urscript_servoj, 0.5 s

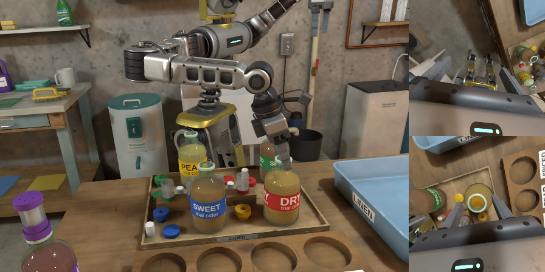R joints 95 76 -100 95 -84 68 -19, 467 -394 181, 23 18 -96, 59 -80 0, 66. L joints 136 34 -104 98 -51 98 -118, 383 128 427, 0 0 -100, 0 -100 0, 110. Torso joints 471. Base. Camera 717 -1050 529, -55 74 -38, 82 57 -5
servoj([1.6571, 1.3274, -1.7518, 1.6639, -1.4615, 1.1893, -0.3246]) # right
rq_move(103) # right
servoj([2.3673, 0.5856, -1.8195, 1.7030, -0.8974, 1.7017, -2.0630]) # left
rq_move(0) # left
set_torso([0.471])
set_base([0.000, 0.000, 0.0000])

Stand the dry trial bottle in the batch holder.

servoj([1.6347, 1.3262, -1.7585, 1.6625, -1.4695, 1.1598, -0.3265]) # right
set_base([0.000, 0.000, -0.0001])
